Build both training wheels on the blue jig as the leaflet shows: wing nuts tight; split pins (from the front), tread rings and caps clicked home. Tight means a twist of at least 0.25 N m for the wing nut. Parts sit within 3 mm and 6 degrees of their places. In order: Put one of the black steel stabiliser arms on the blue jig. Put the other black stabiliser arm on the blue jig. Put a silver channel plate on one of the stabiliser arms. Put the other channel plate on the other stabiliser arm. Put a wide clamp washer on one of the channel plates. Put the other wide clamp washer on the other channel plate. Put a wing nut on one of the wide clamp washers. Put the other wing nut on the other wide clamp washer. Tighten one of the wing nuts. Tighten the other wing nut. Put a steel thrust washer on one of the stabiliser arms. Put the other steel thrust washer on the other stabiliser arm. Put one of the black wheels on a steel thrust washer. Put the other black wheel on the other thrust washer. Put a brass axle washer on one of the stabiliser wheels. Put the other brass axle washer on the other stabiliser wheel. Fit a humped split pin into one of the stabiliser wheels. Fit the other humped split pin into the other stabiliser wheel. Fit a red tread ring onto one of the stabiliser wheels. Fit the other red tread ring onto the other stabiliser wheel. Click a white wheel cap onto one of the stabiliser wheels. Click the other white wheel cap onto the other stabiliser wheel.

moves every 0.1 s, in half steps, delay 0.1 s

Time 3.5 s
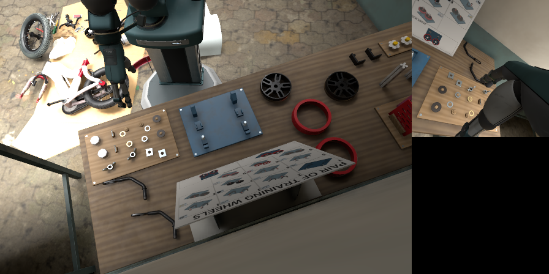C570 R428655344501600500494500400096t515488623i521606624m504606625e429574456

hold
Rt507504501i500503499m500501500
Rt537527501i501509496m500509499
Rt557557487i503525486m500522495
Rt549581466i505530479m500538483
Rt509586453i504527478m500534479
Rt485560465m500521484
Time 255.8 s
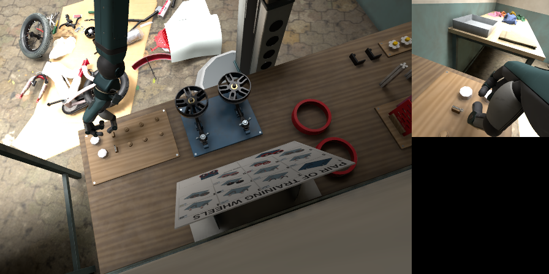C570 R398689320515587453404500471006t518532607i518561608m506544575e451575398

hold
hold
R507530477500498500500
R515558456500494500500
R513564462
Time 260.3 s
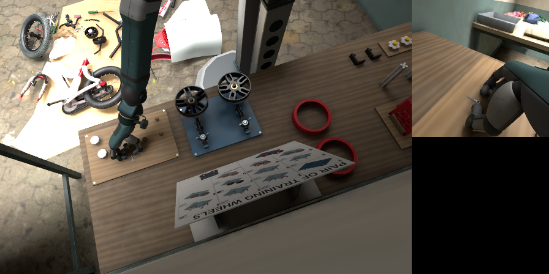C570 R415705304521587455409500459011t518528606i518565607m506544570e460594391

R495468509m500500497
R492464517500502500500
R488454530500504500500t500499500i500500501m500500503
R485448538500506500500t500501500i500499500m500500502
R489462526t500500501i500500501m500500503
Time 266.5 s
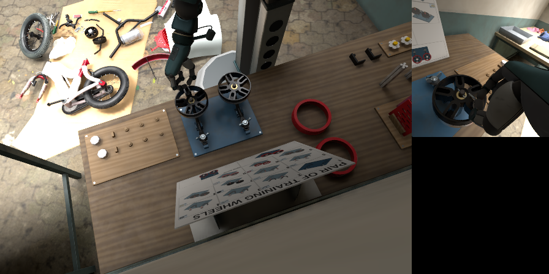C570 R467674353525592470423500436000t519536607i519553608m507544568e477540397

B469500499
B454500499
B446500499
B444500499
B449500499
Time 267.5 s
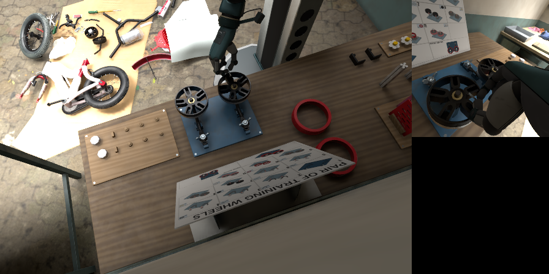C570 R501674365524592470423500436000t519536607i519553608m507544568e510540408

hold
hold
hold
hold
R501514496
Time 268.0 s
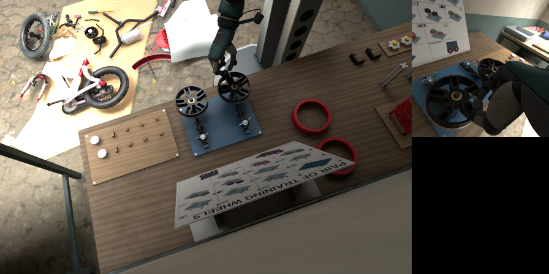C570 R500674365525592470423500436000t519536607i519553608m507544568e510540408

R505526493500498500500
R505530491
R503526494
R502514498
hold
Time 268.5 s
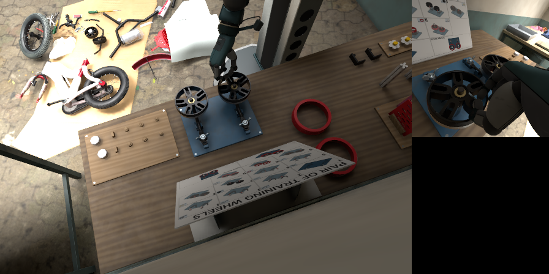C570 R501680363525592470423500436000t519536607i519553608m507544568e509545405

hold
R504502499
R508502499500498500500
R510502499
R510500499500498500500
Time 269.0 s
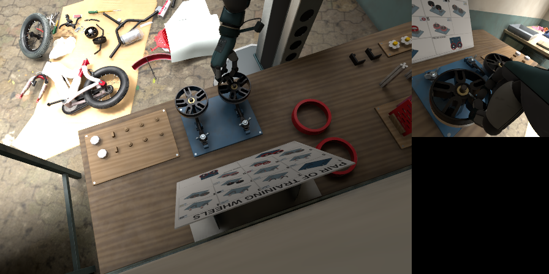C570 R502681363525592471424500435000t519536607i519553608m507544568e510546404

hold
R502500500
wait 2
R498500498
R498500496
R498500496t499503498
hold
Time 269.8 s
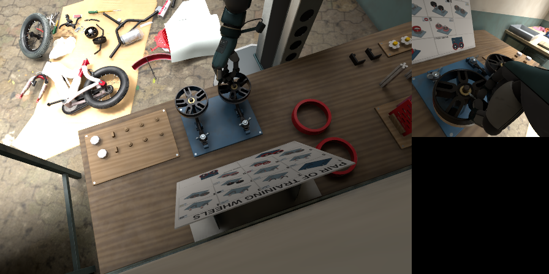C570 R502681362526592471424500434000t519536607i519553608m507544568e510546404

R499500496
R501500496
R501500494
R501500496498500500500
R502500498494506497500
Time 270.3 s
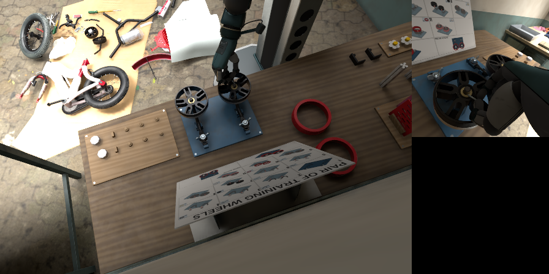C570 R503681361526592471425500434000t518537606i519554608m507544568e511546404

R502502502491510493500
R502502502493508495500
hold
hold
hold
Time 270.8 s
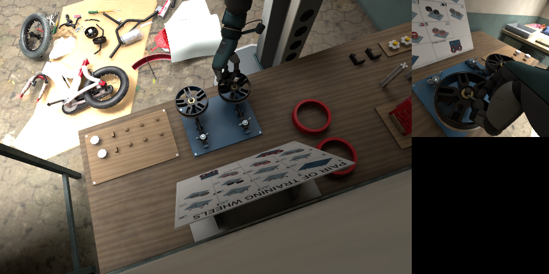C570 R503681361527590465421500438000t517537606i519554608m507544568e511548403

R498498502
hold
R499498504t501502499
R497498504502500500500
R495496505507496505500
R490494503511488509500
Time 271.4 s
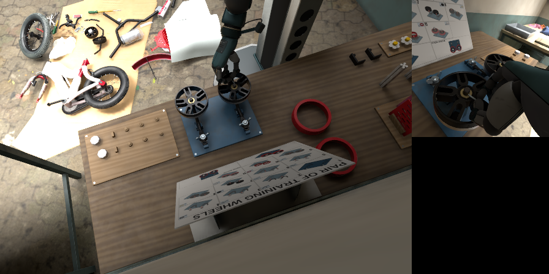C570 R503681362527590465421500438000t518537606i519554608m507544568e510547403

R488494504514484512500
R490494503514484512500
R494496503509490507500
hold
hold
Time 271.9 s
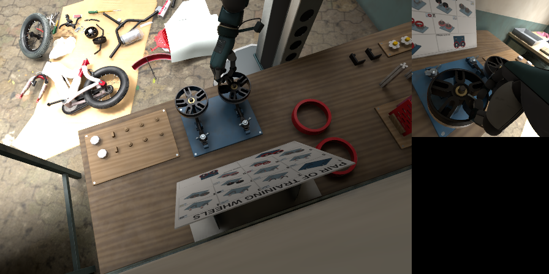C570 R500680363523595477429500430000t518537606i519554608m507544568e510543406

hold
R504500498500498500500
R507504495
R507506495500498500500
R504506498
hold
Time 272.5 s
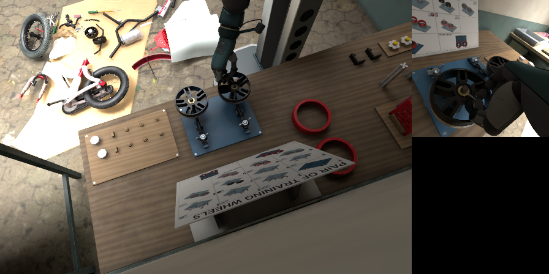C570 R501681362523595478430500429000t518537606i519554608m507544568e510544405

hold
R500500500
hold
R500500500500498502500
R498498502503494506500
R496494502507488509500
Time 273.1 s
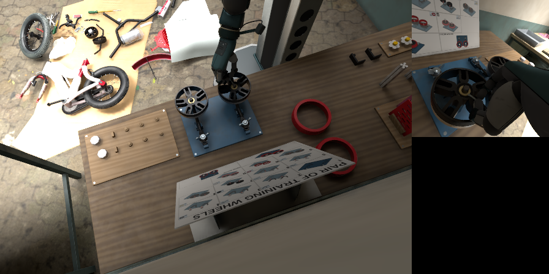C570 R501681362522595478431500428000t518537606i519554608m507544568e511544405

R494492503509486511500
R494494503509486509500
R496496502507490507500
hold
R500500502500500500500
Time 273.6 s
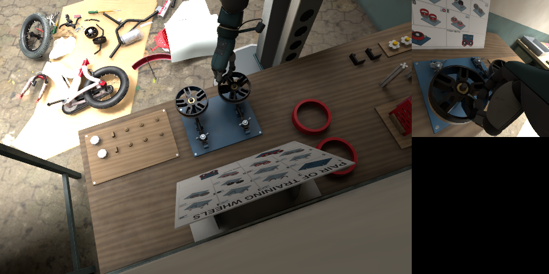C570 R500680363517598487439500421000t518537606i519554608m507544568e511542406

hold
hold
R503502496500498500500
R505502489
R505504491500498500500
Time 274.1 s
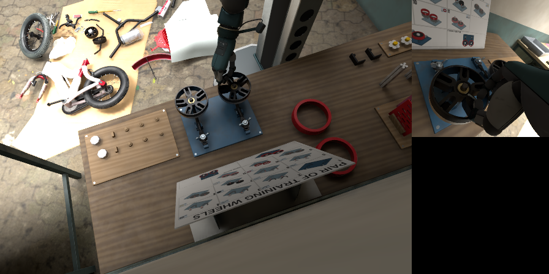C570 R500680362517598487439500421000t518537606i519554608m507544568e511542406

R501506496
hold
hold
hold
R500498500
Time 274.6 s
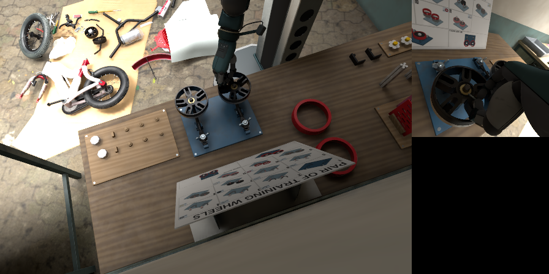C570 R501681361517598487439500421000t518537606i519554608m507544568e511543405

R500496500
hold
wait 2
R500498500
R500496498
R501498496
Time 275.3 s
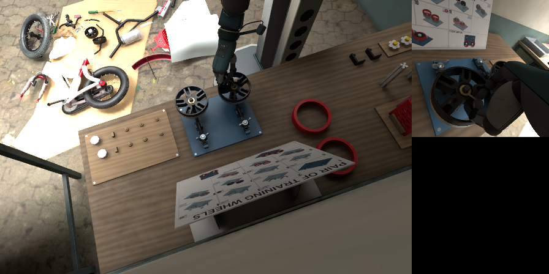C570 R501680361517598487439500421000t518537606i519554608m507544568e511543406

R501500496
R501500496
R501498496
R502500500495510493500
R504502503488522485500
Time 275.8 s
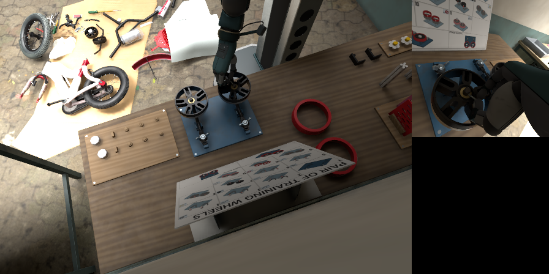C570 R501680360517598487439500420000t518537606i519554608m507544568e512542406

R505504505484526484500
R505504507484524484500
R507506507484524484500
R507506507484520484500
R504504503489512491500
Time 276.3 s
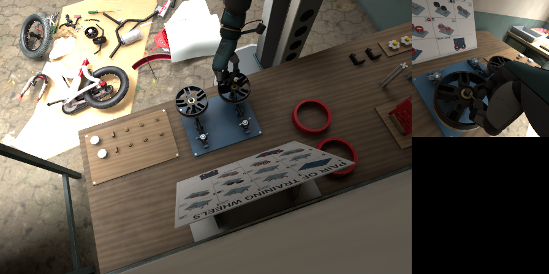C570 R503681361526592470425500434000t518537606i519554608m507544568e511546404

hold
hold
hold
hold
hold
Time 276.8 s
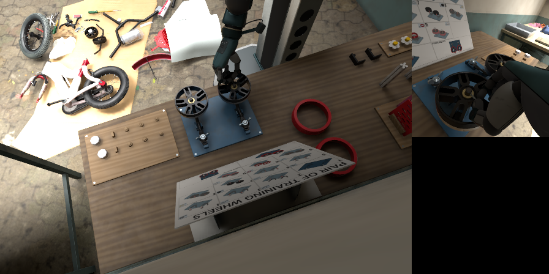C570 R503681361528589464421500439000t518537606i519553608m507544568e511548403

R500498498
R499498494t500504498i501495497
R501500490t501507497i502492495m500500499
R503500490i502493496
Rt500502499i500498499
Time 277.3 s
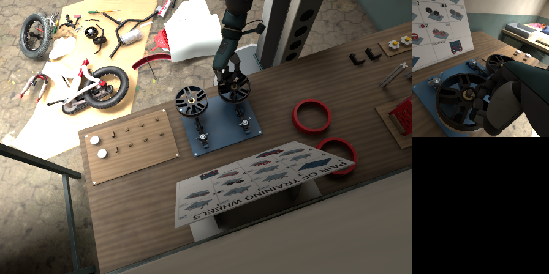C570 R503681360528589464421500438000t518537606i520553608m507544568e511548403

Rt500499499i498502500m500500501
R502500498500500500500t500497500i498504501m500500501
Rt501495500i499506500
R500500500t500496500i499508500m500500503
Rt500498500i499506500m500499505
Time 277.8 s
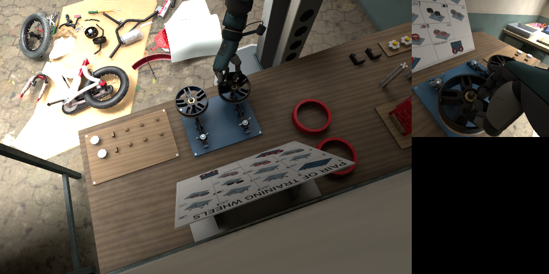C570 R504681359528589464421500438002t518534606i519556608m507544568e511548403

hold
R500498500t499495500i499506500m499500503
R500490500501496504500t499492502i499508500
R498482500503490508500t499493501i499506500
R500484500508482515500t499497500m500500501
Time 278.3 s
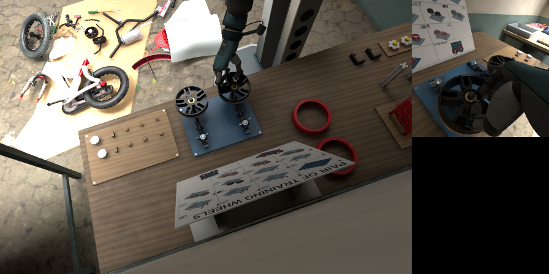C570 R504680359528589465422500437013t517527607i517567608m506544573e511547403

R499492496510476519500
R501498494511474521500t500500499
R501500494511472523500
R501500496511472523500
R499498496511472521500
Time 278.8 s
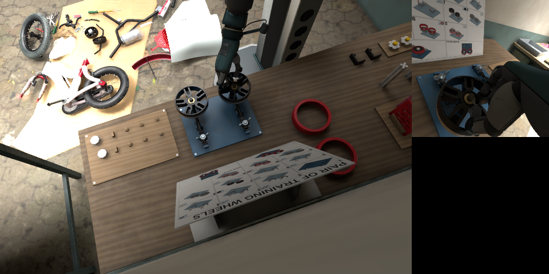C570 R503679359518596478437494423017t517524606i517569608m506543574e513543405

R501498496511472521500
R501498494511472521500
R501500496511472521500
R501500496511472521500
R501500496511470521500
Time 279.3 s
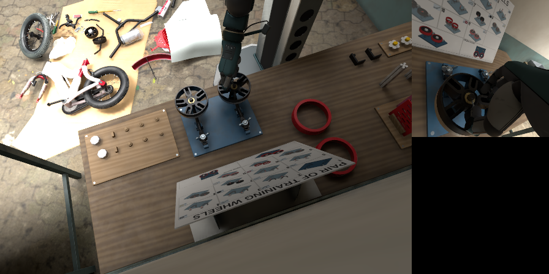C570 R503679358503599490460492409017t517524606i517569608m506543574e514542405

R501500496511470521500
R501500496509470521500
R501498496509472521500
R502500498509472519500
R502500498509472519500
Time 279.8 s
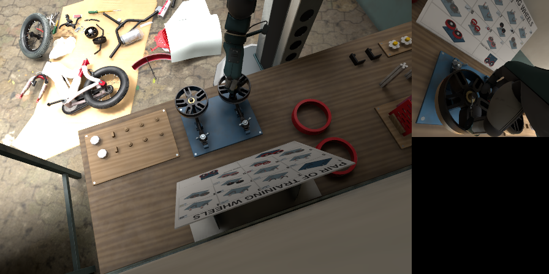C570 R502679357485599498487496401017t517524606i517569608m506543574e516541405

R502500500505482511500
R502500500502494504500
hold
hold
R500508500500500500500
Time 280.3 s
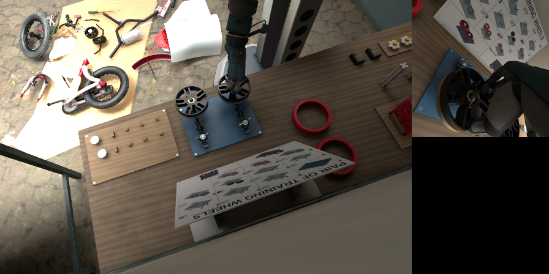C570 R502679357477597500500500400017t517524606i517569608m506543574e517541405

R500516500
R502514498
R503506494500498500500
R505500491
R503500490
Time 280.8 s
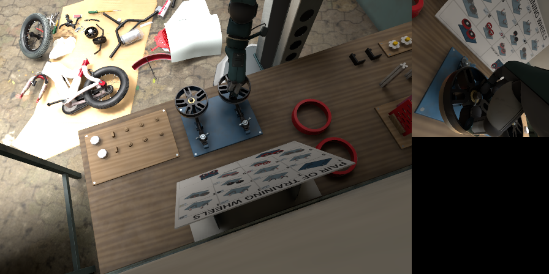C570 R503681356476597500501500400018t517524607i517569608m506543574e517543404

R502500488
R502500488500498500500
R502500488
R502500486t501502499
Rt502503498
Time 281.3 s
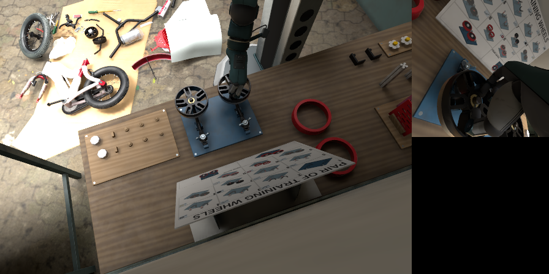C570 R504681354476597500502500400020t516522608i517569608m506543574e518543403

Rt502504498
R496500502t502505497
R494496513500502500500t502505497
R492488517500504500500t502505498
R492482517t500501500
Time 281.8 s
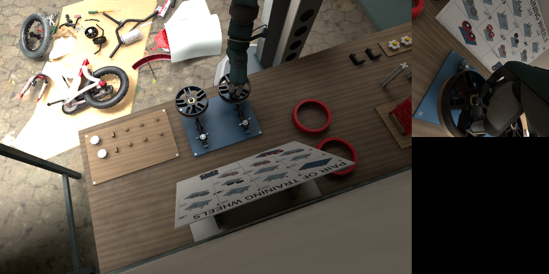C570 R503681355476597500502500400016t518526605i517569608m506543574e517543403

R494486513t499499501
Rt499498501
hold
hold
R500486500
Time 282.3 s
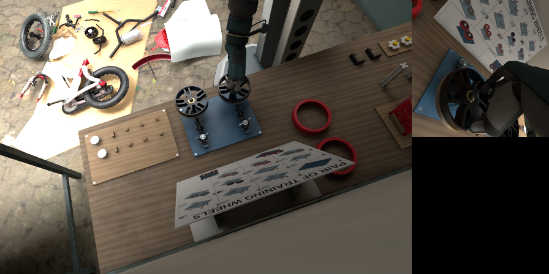C570 R502678357476597500501500400017t517525606i517569608m506543574e517540405

R500474500
R500480502
hold
R500500500
hold
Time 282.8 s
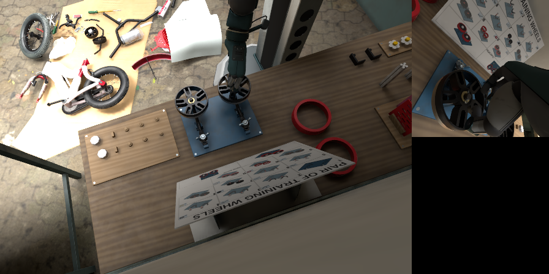C570 R502675357476597500501500400017t517525606i517569608m506543574e518537407

hold
Rt500495506i499508504m500501505
Rt500479514i499527508m499512524
Rt500460512i502547503m498546539
Rt497451498i504546495m498577528
Rt495461488i503529492m499572507
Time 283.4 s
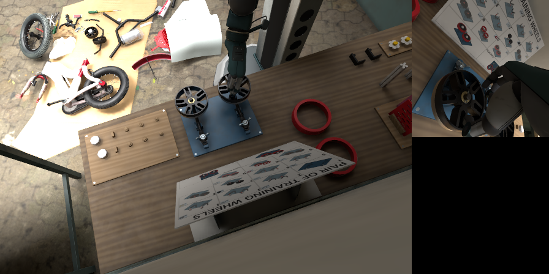C570 R502675357476597500501500400060t517504620i516598616m505558602e518537407

Rt498479487i503514493
Rt501492493i502506497m500515494
Rt502497497
R506500499t501503502i501496504m500496504
R537506489499498494500t500505504
